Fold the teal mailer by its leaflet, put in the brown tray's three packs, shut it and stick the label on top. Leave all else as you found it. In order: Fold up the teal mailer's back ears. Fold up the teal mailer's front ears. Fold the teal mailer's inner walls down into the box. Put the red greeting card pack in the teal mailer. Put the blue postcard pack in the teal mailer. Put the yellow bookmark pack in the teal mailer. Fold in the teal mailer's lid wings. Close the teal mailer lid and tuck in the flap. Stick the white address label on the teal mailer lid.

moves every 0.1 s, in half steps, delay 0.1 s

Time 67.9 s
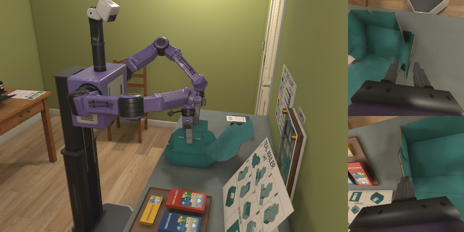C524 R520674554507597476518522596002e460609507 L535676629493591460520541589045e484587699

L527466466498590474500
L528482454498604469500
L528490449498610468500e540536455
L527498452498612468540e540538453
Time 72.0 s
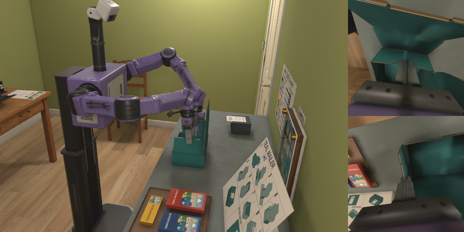C524 R520674552510599487519511598002e455611500 L531690606495596474598499480006e495600684

R474540412573502486500
R478546421567500487500 L502512501
R486536444548498492500
R494524468526498496538
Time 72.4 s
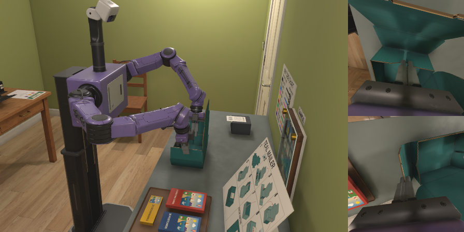C524 R516678537519595526520470593002e433622481 L531690605495596474598499480006e495600684

R499510488
hold
hold
R500500494503498503500
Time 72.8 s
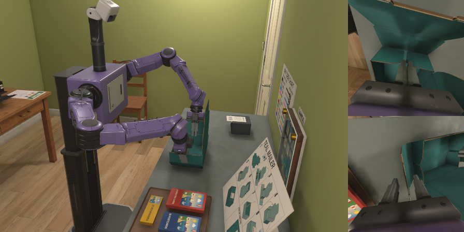C524 R515681533521591537518459590040e427625479 L531690605495596474598499480006e495600684

R497486470518494506500
R491472440535492510472
R486474421548490509500
R485490417551490506500
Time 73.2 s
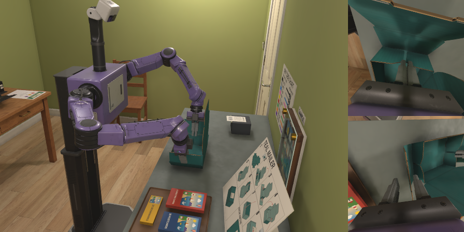C524 R514679530517588544517453587025e425625478 L531690605495596474598499480006e495600684

R488524429548492500500
R493556448540496496495e490540501
R501578489528498497500
R510588531518500498500
